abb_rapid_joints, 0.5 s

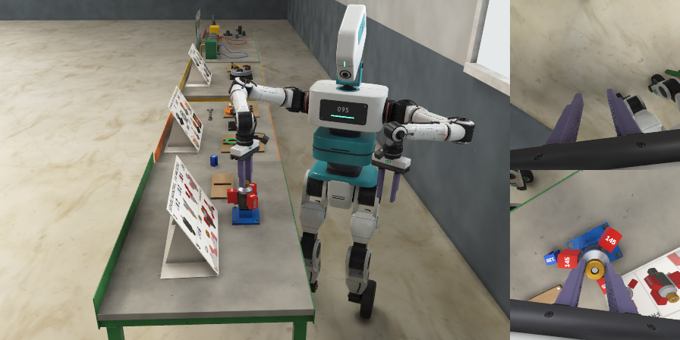R joints 115 38 -121 73 -67 82 131, 556 -289 157, 0 0 -100, 98 -22 0, 33. L joints 95 50 -87 103 95 -96 33, 459 241 148, 0 0 -100, -34 -94 0, 43. Torso joints 377. Base. Camera 2086 325 989, -85 -32 -43, -35 94 0
T_ROB_R: MoveAbsJ [114.9,37.8,-120.8,73.3,-66.6,82.1,131.2], vmax, fine, tool0;
T_ROB_R: g_MoveTo 33.0;
T_ROB_L: MoveAbsJ [95.2,50.3,-86.6,102.7,94.9,-96.2,32.7], vmax, fine, tool0;
T_ROB_L: g_MoveTo 42.7;
Set_torso [376.5];
Set_base [0.0,0.0,0.0];

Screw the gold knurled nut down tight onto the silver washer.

T_ROB_R: MoveAbsJ [116.8,36.7,-124.5,73.4,-64.2,80.4,160.7], vmax, fine, tool0;
T_ROB_R: g_MoveTo 44.0;
T_ROB_L: MoveAbsJ [95.2,50.3,-86.6,102.8,94.9,-96.2,32.7], vmax, fine, tool0;
Set_base [0.1,0.0,0.0];
